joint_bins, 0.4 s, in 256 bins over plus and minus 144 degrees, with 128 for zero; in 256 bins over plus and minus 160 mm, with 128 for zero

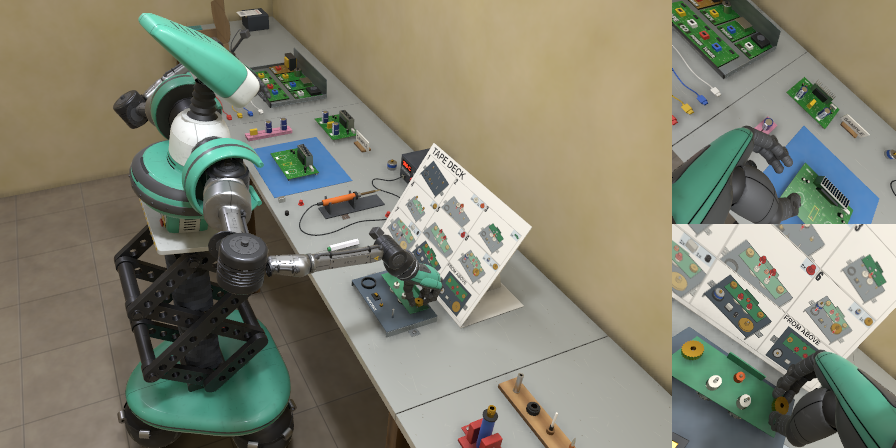R joints 95 106 -95 108 87 -43 3, 437 -512 53, -1 1 -100, 100 -1 -1, 14, tips 15 30 125, 23 58 125, 7 60 125, -10 43 56, -22 42 51. L joints 139 128 -101 128 93 -83 80, 364 424 199, 33 -72 -61, -53 -67 51, 32, tips 15 -24 124, 24 -70 125, 6 -70 125, -10 -40 66, -21 -39 60. Torso joints 192. Base. Camera -210 -1427 1096, 34 73 -60, 91 -41 2

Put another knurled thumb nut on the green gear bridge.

128 128 128 128 128 128 128 1 128 128 128 128 128 128 128 128 128 128 128 128 128 128 128 128 128 128 128 128 128 128 84 128 128 128 128 128 128 128 128 128 128 128 128 128 128 128 128 128 128 128
